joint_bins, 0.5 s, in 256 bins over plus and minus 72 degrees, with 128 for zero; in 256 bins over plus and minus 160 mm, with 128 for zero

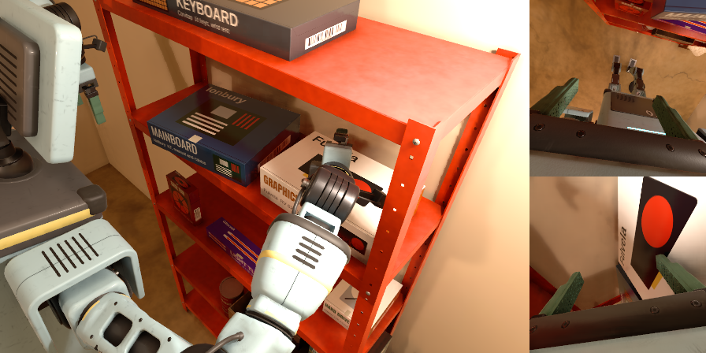R joints 7 104 26 100 -53 40 -110, 518 -418 1338, 80 46 -39, -33 -20 -92, 108. L joints 157 38 -91 113 -38 101 -100, 258 145 1337, 0 0 -100, 0 -100 0, 110. Torso joints 494. Camera -6 -733 1822, 53 53 -66, 70 -71 -1

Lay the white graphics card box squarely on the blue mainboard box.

160 103 122 146 98 154 152 255 128 128 128 128 128 128 128 255 128
